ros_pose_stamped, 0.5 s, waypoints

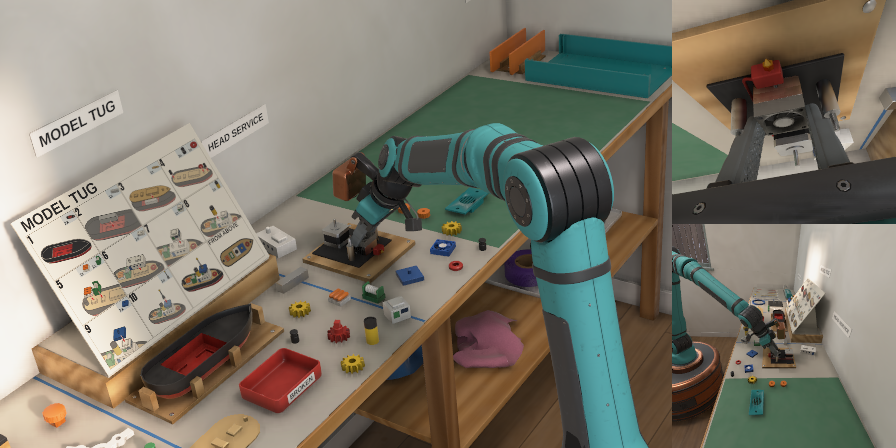R 847 -24 51, 49 23 -84, -43 90 0, 39. Camera -713 708 1051, 80 -35 -49, -46 -88 -12
pose: {position: {x: 0.8470, y: -0.0236, z: 0.0509}, orientation: {x: -0.213, y: 0.935, z: 0.062, w: 0.278}}
gripper: {position: 0.0390}

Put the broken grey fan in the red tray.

pose: {position: {x: 0.8470, y: -0.0236, z: 0.0696}, orientation: {x: -0.213, y: 0.934, z: 0.061, w: 0.279}}
gripper: {position: 0.0338}
